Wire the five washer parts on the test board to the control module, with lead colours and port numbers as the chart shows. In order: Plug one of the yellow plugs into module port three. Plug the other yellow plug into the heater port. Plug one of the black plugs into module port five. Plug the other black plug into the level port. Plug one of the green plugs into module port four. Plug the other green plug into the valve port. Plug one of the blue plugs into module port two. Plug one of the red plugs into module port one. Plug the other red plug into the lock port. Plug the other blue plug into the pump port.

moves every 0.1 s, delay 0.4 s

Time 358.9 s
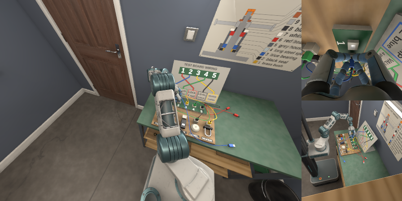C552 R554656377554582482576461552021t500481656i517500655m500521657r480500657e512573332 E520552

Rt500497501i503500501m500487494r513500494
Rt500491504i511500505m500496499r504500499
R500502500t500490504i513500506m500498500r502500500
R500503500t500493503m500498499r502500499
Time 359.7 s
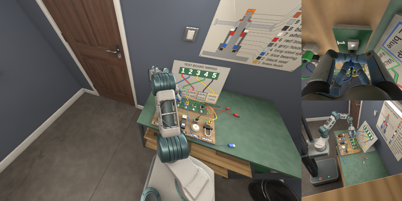C552 R554656377553583482577462552020t500481655i514500653m500521657r480500657e512573332 E520552

Rt500503499i494500497m500478488r522500488
Rt500497502i504500502m500487494r513500494
Rt500491505i512500506m500496499r504500499
Rt500490504i513500506m500498499r502500499
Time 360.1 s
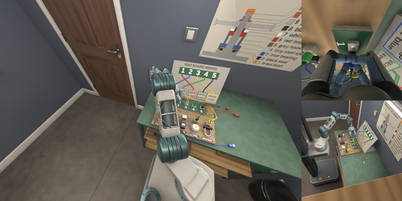C552 R554657377553583482577462552012t500488651i506500649m500519656r482500656e512573332 E520552

Rt500496502i506500503m500493497r507500497
Rt500508495i489500494m500480490r520500489
Rt500518490i476500485m500470482r530500481
Rm500470482
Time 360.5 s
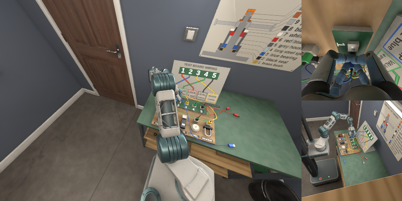C552 R554657377553583482577462552016t500485654i510500651m500520656r481500657e512573332 E520552

Rt500509495i486500491m500471482
Rt500502499i496500497m500479488r521500488
Rt500496502i505500502m500488494r512500494
Rt500490505i513500506m500497499r503500499
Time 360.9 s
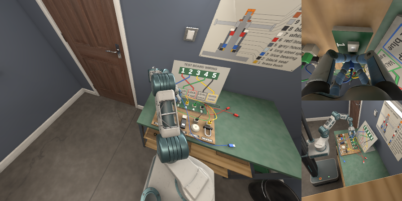C552 R554657377553583482577462552013t500487652i508500650m500519656r482500656e512573332 E520552

Rt500490504i514500506m500498499r502500499
Rt500497502i506500503m500493497r507500497
Rt500509496i488500494m500480490r520500490
Rt500518490i475500485m500470481r530500481
hold
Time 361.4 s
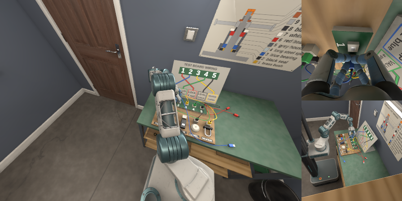C552 R554657377553583482577462552020t500482654i512500652m500520657r481500657e512573332 E520552

Rt500508496i488500492m500473483r527500483
Rt500501500i498500499m500481490r519500490
Rt500495503i507500504m500490495r510500495
Rt500489505i515500507m500499500r501500500
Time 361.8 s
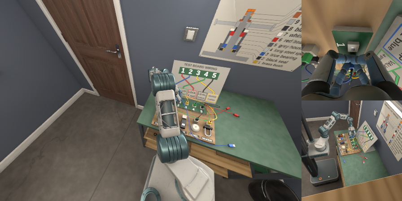C552 R554657377553583482577462552012t500488651i506500649m500519656r482500656e512573332 E520552

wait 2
R501500500i506500502m500499499r501500499
R501499500t500497501i506500502m500503500r496500500
R501498500t500496501i507500502m500505500r494500500
R502497500501500502500r494500501
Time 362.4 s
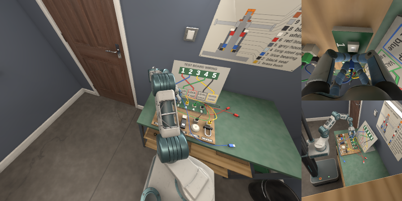C552 R554658377553583482577462552023t500479656i516500654m500521657r480500657e512573332 E520552

R504494499503501508500i503500501m500503501
R506491498506501515500r498500500
R507489497507501519500
R507489497507501519500t500501500
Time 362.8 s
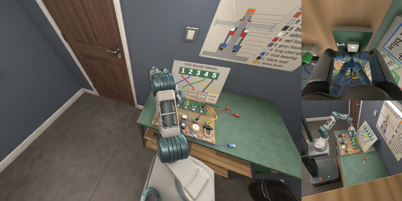C552 R554657377553583482577463552030t500475657i524500656m500524657r477500657e512573332 E520552

R507489498507501519500
R508489498508501520500
R508489497507502520500
R507491497506502518500t500507500i493500500m500492499r506500500
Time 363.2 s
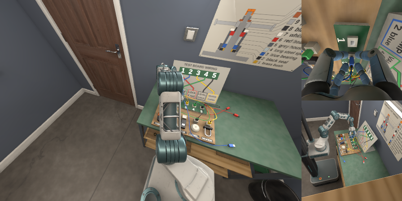C552 R555654377536592488583474549034t500473657i527500657m500527658r473500657e519565324 E520552

R505495499504501511500t500512500i488500500m500487499r511500500
R502499499502500505500t500512500i488500500m500487500r511500500
R500501500t500505500i493500500m500495500r510500500
R500502501t500504500i495500500m500495500r505500500
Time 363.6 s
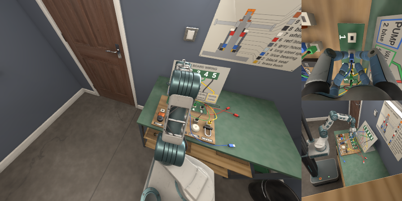C552 R557650376510599497589493545033t500474657i527500657m500527658r474500657e530558315 E520552

R500504501t500501500i499500500m500499500r501500500
R500506500t500505498i494500497m500493497r505500497
R500508500t500509495i488500493m500487493r512500493e499505502
R500509500t500506497i492500496m500491496r507500496
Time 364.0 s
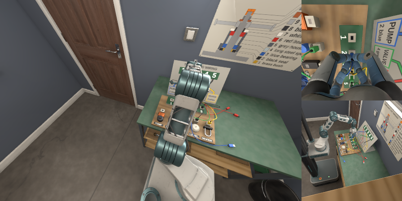C552 R558649376500600501590500544010t500486658i516500658m500515658r484500657e534557313 E520552

R500511500i493500497m500491496r507500497
R500511500t500505498i493500497m500490495r508500496
R500510500i492500496m500489494r510500495
Rt500507497i490500495m500488494r511500495
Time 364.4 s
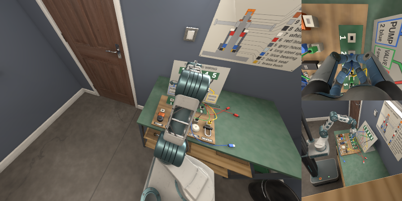C552 R558651376500600501590500544006t500488657i512500656m500513657r487500656e534558314 E520552

R501504499m500486493r512500494
R501500499i490500495m500487493
R501498499t500499499i499500498m500496497r503500497
R501496499t500488500i515500501m500512500r488500500
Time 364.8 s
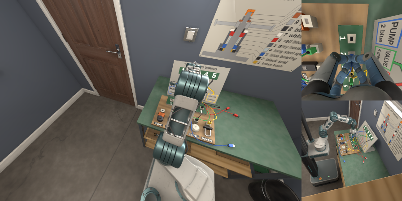C552 R558652376500600501590500544004t500490656i511500656m500512657r487500656e534559314 E520552

R501495500t500481501i522500501m500521500r479500501
R500495500t500478502i523500502m500522501r476500502
R500496500t500485501m500515501r480500501
R500497500r486500500
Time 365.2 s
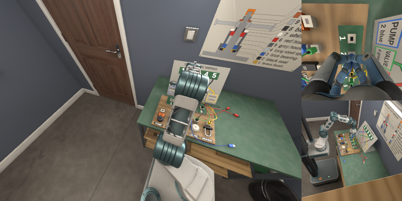C552 R558652376500600501590500545004t500490656i510500656m500512657r487500656e534558313 E520552

Rr491500500
hold
Rr499500500
Rr501500500
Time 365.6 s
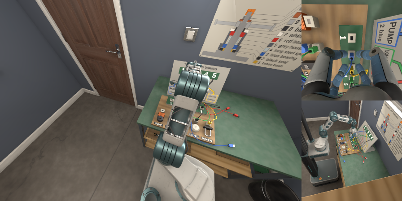C552 R558650376500600501590500544045t500468657i532500657m500532657r466500657e534558313 E520552

Rr503500500
Rr504500500
Rt500507500i494500500m500493500r505500500
Rt500512500i489500500m500488500r511500500
R501500499t500512500i489500500m500488500r511500500
R501501499t500512500i488500500m500488500r511500500
R500502500t500512500i488500500m500488500r512500500
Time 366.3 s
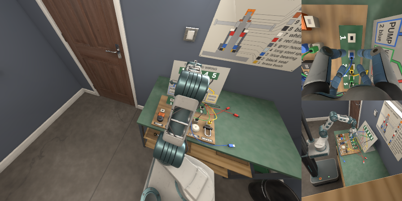C552 R558650376500600501590500544050t500465657i535500657m500534657r461500657e534558313 E520552

Rt500508500i488500500m500489500r512500500
R500502500t500505500i495500500m500494500r512500500
R500503500t500503500i495500500m500496500r511500500
R500505500t500504499i496500498m500495498r504500498
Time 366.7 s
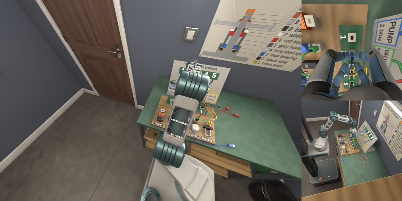C552 R558650376500600501590500544022t500480658i522500657m500521658r472500657e534558313 E520552

R500507501t500501500i498500500m500499500r505500500
R500508500r503500500
R501509500499501500500r504500500
R501511500
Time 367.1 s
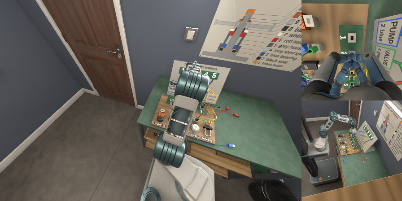C552 R558651376500600501590500544007t500487658i514500658m500513658r484500658e534558313 E520552

hold
Rr504500499
R501506500
R501502499t500491501i507500501m500509501r496500500
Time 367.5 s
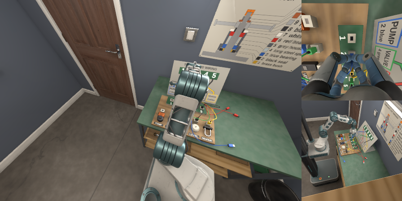C552 R558652377500600501590500544004t500488657i512500657m500511657r486500658e534559315 E520552

R501500499t500477501i522500500m500524500r481500499
R500498500500500500500t500476499i528500499m500529499r476500498
R500496500t500484499m500520499r474500497
R501495500t500495500i508500500m500507500r481500498
R501496500i499500500r487500498
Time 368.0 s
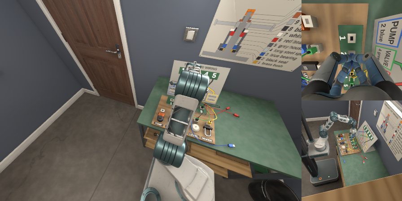C552 R558652376500600500590500544006t500487657i513500657m500512657r487500658e534559314 E520552

R500497500m500498501
R500498500t500501500r498500500
Rm500499500r502500501
Rr505500502
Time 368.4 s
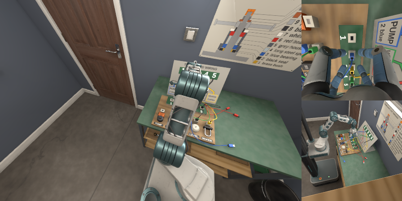C552 R558651376500600500590500544054t500464657i538500657m500537657r461500656e534558314 E520552

Rr506500502
Rr507500502
Rr507500501
Rr507500501
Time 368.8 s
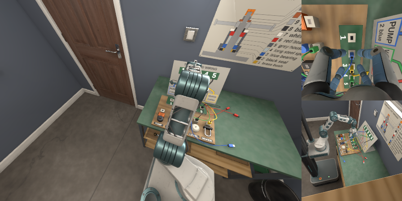C552 R558650376500600500590500544051t500465658i535500657m500535658r455500655e534558313 E520552

hold
R500495500r504500500
R500478500
R501463500500501500500
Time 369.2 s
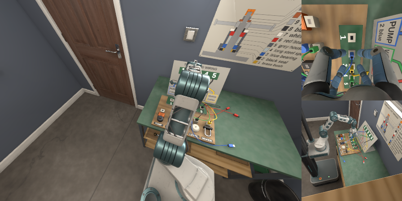C552 R558650376500600500590500544051t500465658i535500657m500535657r462500658e534558313 E520552

R503463499500507498500
R507472498500513496500r500500499
R517481495500520494500r498500500
R528487493501525492500r498500500
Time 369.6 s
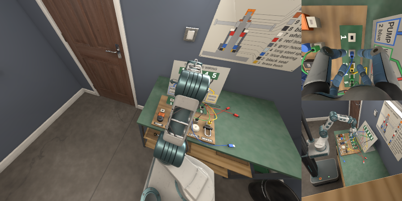C552 R558646376500600500590500544051t500465658i535500657m500535657r467500658e534557312 E520552

R536493491501527491500
R539498491502528490500e502505504
R540501490504528489500r499500500
R540501489505528489500
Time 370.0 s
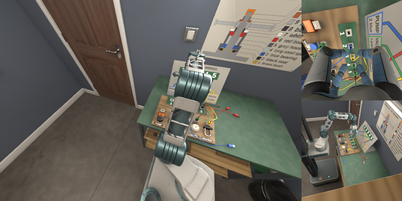C552 R562633375505600500596495527051t500465658i535500657m500535657r467500657e532554309 E520552

R541500489505528490500
R541501490506527490500
R540501491508527489500
R540501490509527489500
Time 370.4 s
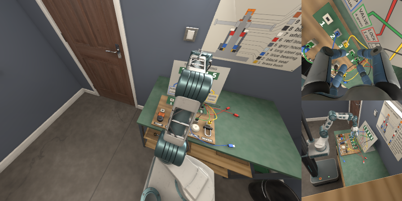C552 R579631371518598500597482486051t500465658i535500657m500535657r466500658e533555310 E520552

R540500490510526489500
R541500490510526489500
R540501490512525490500
R540501490513525490500
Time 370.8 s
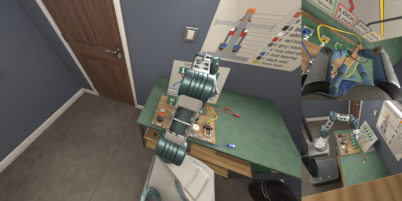C552 R596631367532595498579472446051t500465658i535500657m500535657r465500658e537556311 E520552

R539501490513525489500
R540501490514524489500e510511502
R540501490515523489500
R540500489516523489500
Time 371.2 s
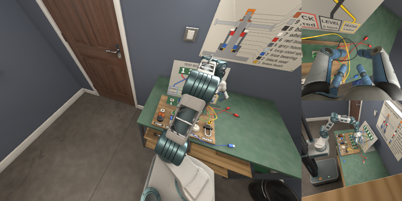C552 R614631362545589498548474416051t500465658i535500657m500535657r465500658e541558312 E520552

R540502491517522489500
R539505491518521489500
R538510490519520489500
R536516492519520489500
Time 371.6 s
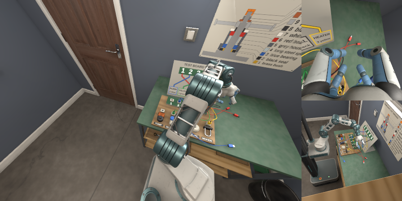C552 R632631358557582497511489401051t500465658i535500657m500535657r465500658e546562313 E520552

R532523493520519489500
R527528494520518489500
R520530495519516490500
R514529497516513492500
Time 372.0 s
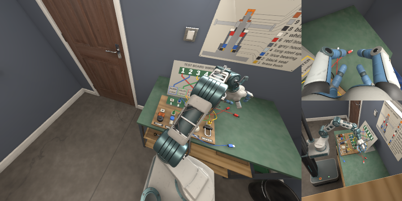C552 R649633354568573497478516404051t500465658i535500657m500535657r465500658e553566314 E520552

R510527498511508494500
R508523498506504496500
R505514499
R501505500
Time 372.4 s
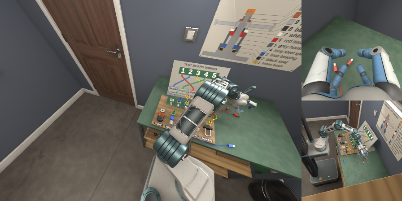C552 R662644350577563496458546422051t500465658i535500657m500535657r465500658e559575317 E520552

hold
hold
hold
R507514501t500504500i496500501m500496500r504500500
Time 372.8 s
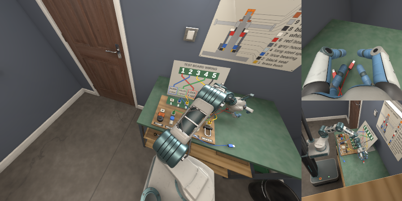C552 R665653349581559496455557431051t500465658i535500657m500535657r465500658e562581318 E520552

R513526501500501500500e513522508
R511522501t500501500i500500501m500499500r501500500
Rt500505498i495500498m500494498r507500498
R500499499501500500500t500501500i499500500m500499500r501500500
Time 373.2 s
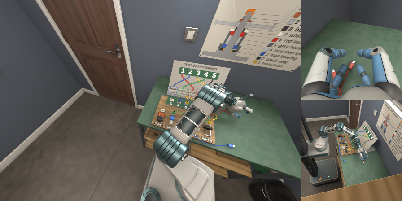C552 R665653350581559496455557431050t500465658i535500657m500535657r465500658e562581318 E520552

R500502499
R501510500
R500516500t500505500i495500500m500495500r505500500
R500514500t500512500i488500500m500489500r511500500
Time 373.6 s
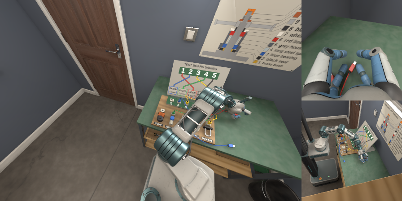C552 R669660350581559495454557432041t500470657i531500657m500530657r470500657e566587321 E520552

R499506500t500506500i493500500m500494500r506500500
R498502500t500504498i493500498m500494498r506500498
Rt500504497i492500496m500492496r508500496
R499501500t500505498m500492497
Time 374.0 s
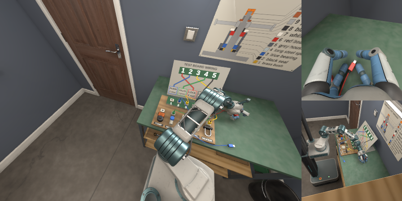C552 R669665350580559495454557432037t500472658i529500658m500529657r472500657e567588321 E520552

Ri494500498
Rr506500498
hold
hold
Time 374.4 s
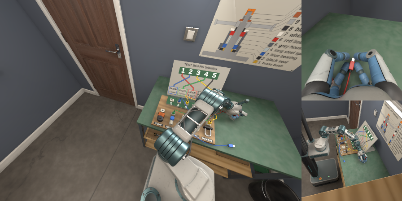C552 R669666350581559496454557432023t500480656i519500656m500522656r479500656e567589321 E520552

hold
hold
hold
Rt500499501i502500501m500496499r504500499
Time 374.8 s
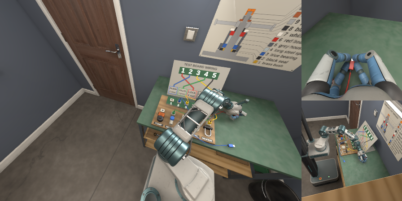C552 R668666350580559496454557432019t500483655i515500654m500521656r479500656e567589321 E520552

Rt500497501i505500502m500499500r501500500
Rt500495502i507500503m500501501r499500501
Rr499500501
hold
Ri502500501
hold
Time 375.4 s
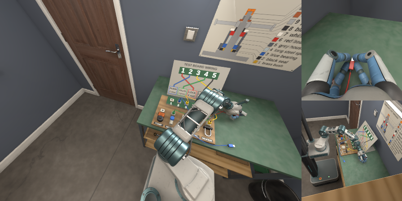C552 R668666350581559496454557432022t500481656i517500655m500522657r479500657e567589321 E520552

hold
R498500501500502500500
R496500502500504499500
R496501502500504499500
R497501501500504499500
R498500501
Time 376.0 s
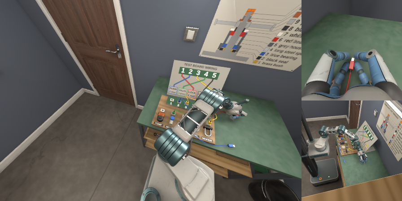C552 R668666350580559495454557432026t500478657i522500658m500522658r477500658e567589321 E520552

hold
hold
Rt500501500i499500500r502500500
R500501500t500503499i495500498m500494498r506500498
